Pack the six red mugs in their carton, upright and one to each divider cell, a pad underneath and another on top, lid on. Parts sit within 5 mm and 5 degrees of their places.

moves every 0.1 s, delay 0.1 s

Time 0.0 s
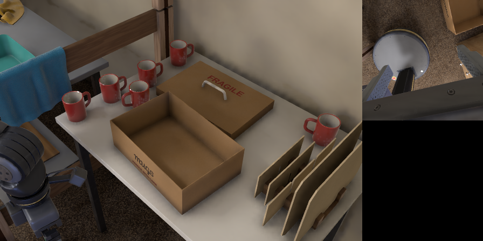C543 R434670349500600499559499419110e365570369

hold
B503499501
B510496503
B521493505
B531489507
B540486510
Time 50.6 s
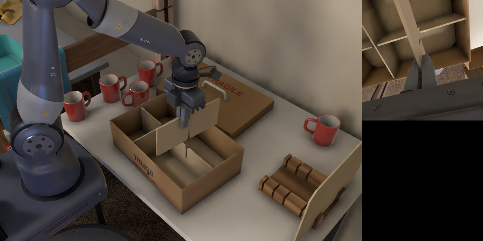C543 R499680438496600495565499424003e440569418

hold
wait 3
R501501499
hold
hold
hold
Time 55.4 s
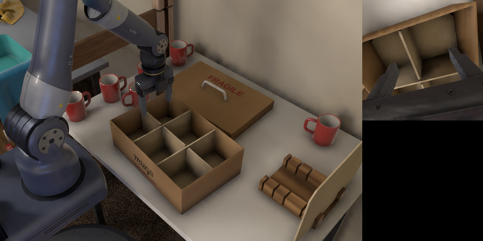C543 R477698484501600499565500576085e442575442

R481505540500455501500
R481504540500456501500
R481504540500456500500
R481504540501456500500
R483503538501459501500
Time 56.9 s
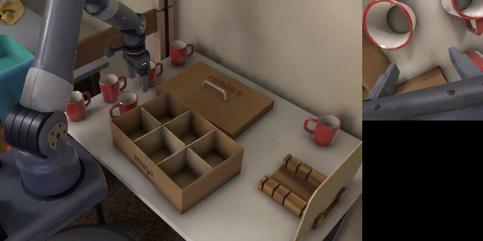C543 R461705518502600500446501584085e438586464

R497498492
R492497483500499501500
R487497474500498501500
R485497470501497500500
R487497474
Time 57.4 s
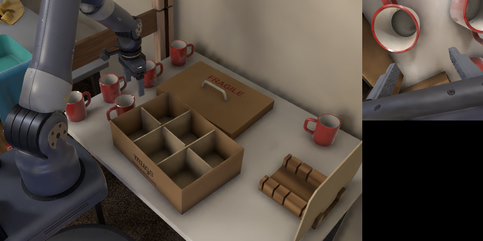C543 R457704508501600500444500583085e435581458

R491497482500499500500
R495499491
hold
hold
R500499499
hold
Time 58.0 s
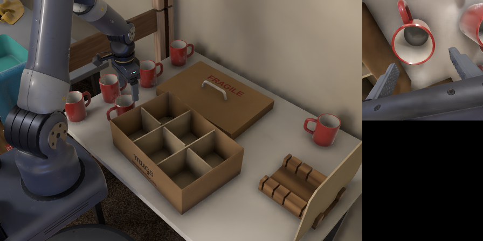C543 R454703504501600500443500582085e434579455

hold
hold
R500499498
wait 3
R497500494
R493500489
R492500488501500501500
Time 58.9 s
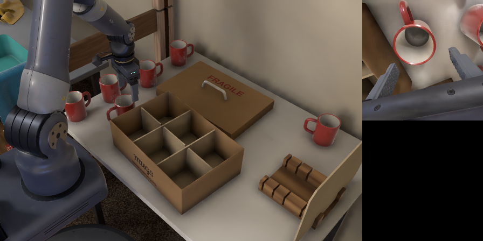C543 R453703501501600500443500582085e433578454

R493500490501501501500
R497500494
R499500497
hold
hold
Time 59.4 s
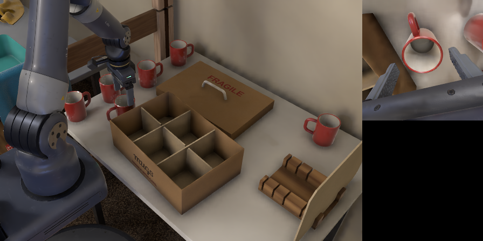C543 R451704499500600501444499583085e433577452

R500506499
R500514499499499499500
R500521499
R500524500500500500500
R500521499
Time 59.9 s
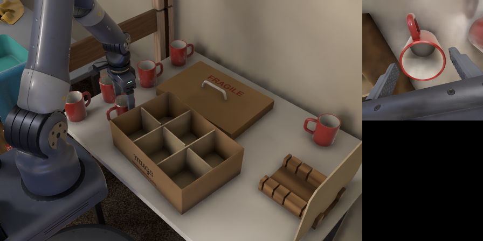C543 R451712499501600500443500582085e435582458

R500515499
R500508499
hold
hold
R500499499500500500460
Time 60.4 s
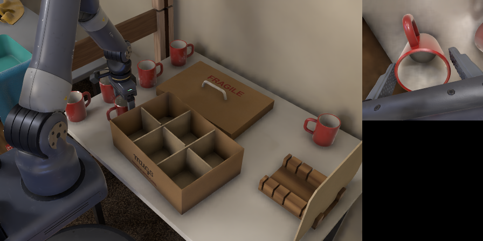C543 R451717499501600500443500582085e436584461

R500500499500500500460
R500500499500500500460
R500500499500500500460
R500500499500500500490
R500500499500500500490
R500500499500500500490
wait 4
R500489499
R500477500
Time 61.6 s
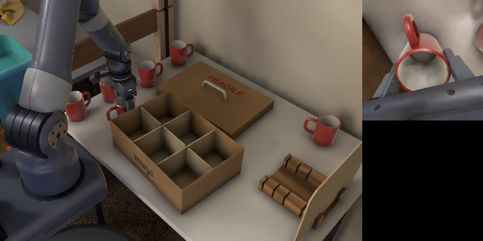C543 R451716499501600500443500582070e435583460

R500461500
R501448499500501500500
R503440496501505500500
R506441492501511500500
R509457485500520500500
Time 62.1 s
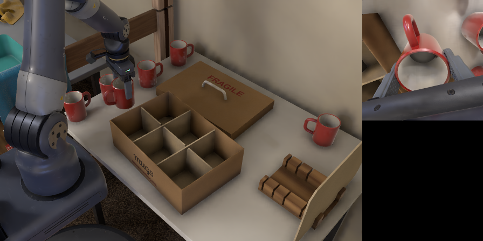C543 R452692498501600501448500585070e428571441

R513475479500529500500
R515489476500533501500
R515496476500532501500
R515499476499532500500
R514499476499533500500
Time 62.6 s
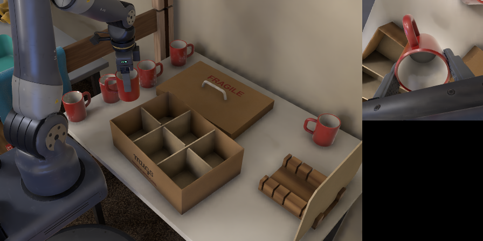C543 R459682486500600501500499600070e428568430

R514499477500533500500
R515499477500532500500
R515499476500532500500
R515499476500533500500
R515499477500533500500
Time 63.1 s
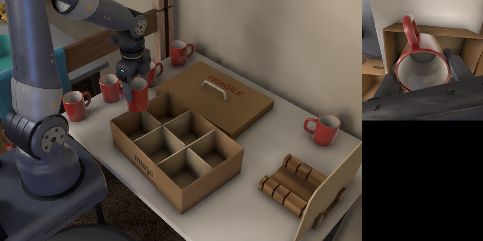C543 R467682474500600501558499582070e428567424

R514499476499532500500
R514499476499532500500
R514499477500532500500
R515499477500533500500
R515499476500533500500
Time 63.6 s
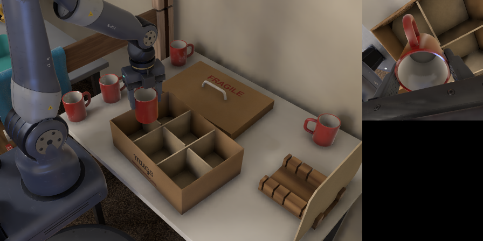C543 R475682461500600501594500533070e428566420

R514499476500532500500
R514499476500532500500
R515499477499533500500
R515499477499532500500
R515499477500532500500
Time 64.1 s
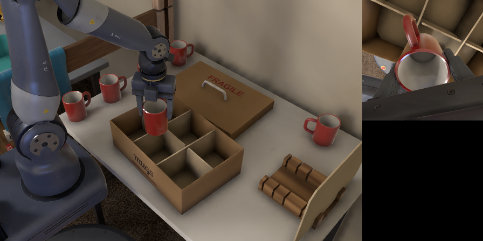C543 R483682449500600500596500472070e430566417

R514499477500532500500
R514499477500533500500
R515500476500533500500
R515500477499532500500
R514499477499532500500
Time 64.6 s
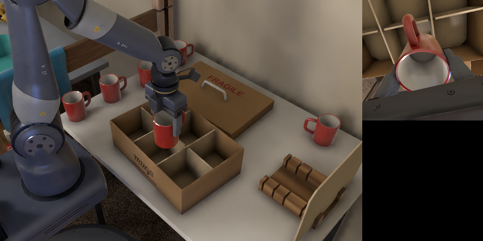C543 R491682436500600501562500421070e433567415

R514499477500532499500
R514499477500532499500
R513499478500530500500
R512500481500527500500
R509503486500520500500
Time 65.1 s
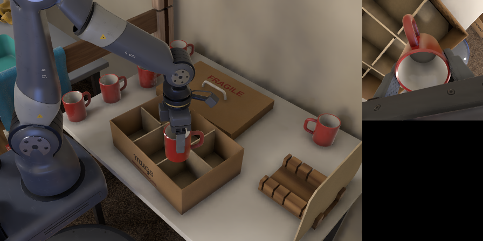C543 R499682423500600500503500400070e437568413

R505506491500512500500
R502504496500506500500
hold
R500499500
hold
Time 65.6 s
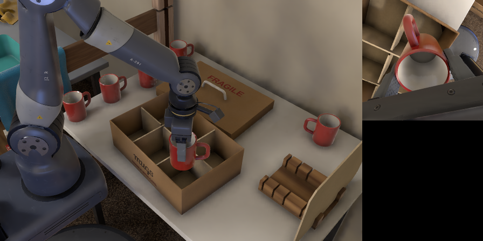C543 R500684421500600500491500400070e440568412

hold
hold
hold
R499499501
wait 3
R500509500499500499500
R500521500498500499500
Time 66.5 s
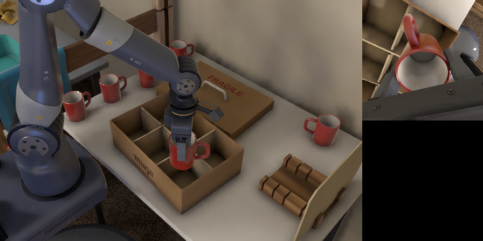C543 R500686421501600500491500400070e441568413

R500534500499500499500
R500541499
R500542499
R501536500
R501530500
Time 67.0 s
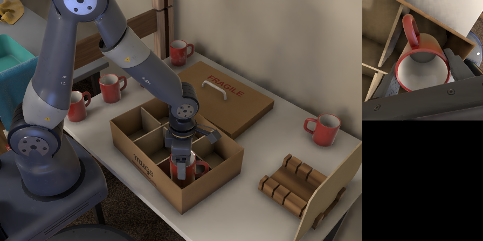C543 R501706421501600499491499400070e458576415

R501524499
R501517499
R500510500500500500513
R500504500
hold
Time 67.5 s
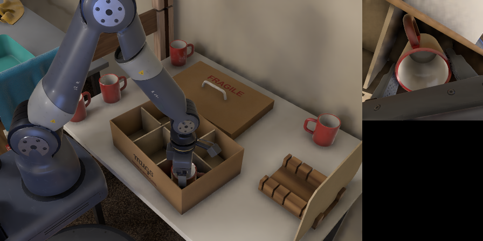C543 R501715421501600499491499400083e466580417

hold
R499500500
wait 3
R500489500
R500476500
R500460500
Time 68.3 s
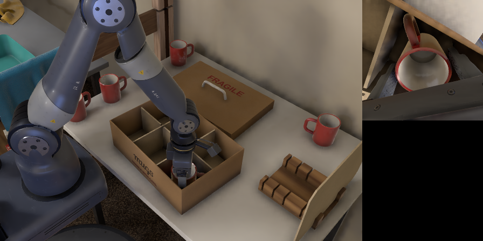C543 R502712421501600499491499400083e462578416

R499451502500500500503
R496453515500498500500
R491464532499495500500
R487483548499492500500
R484499557500491501500
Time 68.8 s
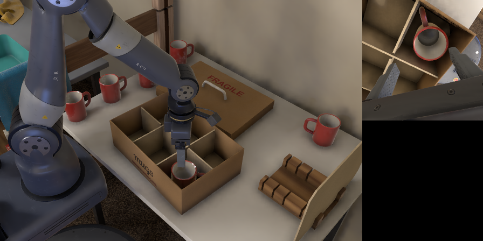C543 R499691431502600498496498400086e443570418

R483505561501491501500
R483506561501491501500
R483507563501490501500
R483507563501490501500
R483506562501490500500
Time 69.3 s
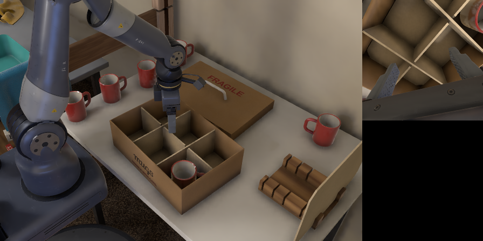C543 R490693463501600498514498401086e444573432

R483507562501490500500
R483507562501491501500
R483507562501491501500
R483507562501490500500
R483507562501490500500
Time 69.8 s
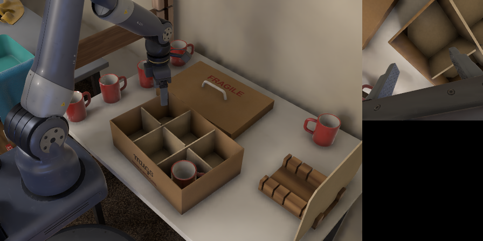C543 R480696497501600499531498405086e444580451

R484506562501491501500
R484506562501491501500
R484506561501490500500
R483506561501490500500
R484506557501491500500
